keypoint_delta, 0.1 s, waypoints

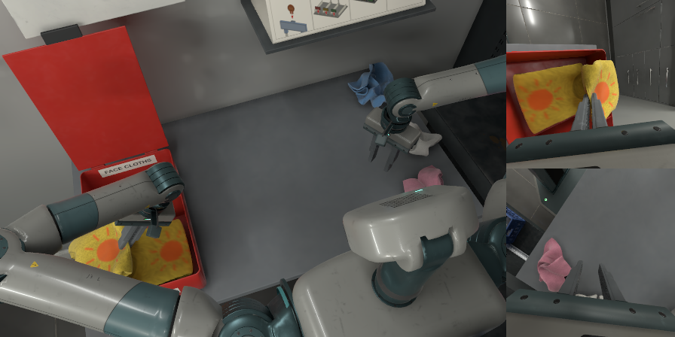R 297 983 656, 0 100 1, -74 0 68, 39. L -375 967 424, -55 82 -17, -78 -57 -24, 6. Base. Camera 1126, -5 83 55, 100 6 0

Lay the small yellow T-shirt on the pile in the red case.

R500500500499499499499499499 L514509509501500499494495496 B500500500
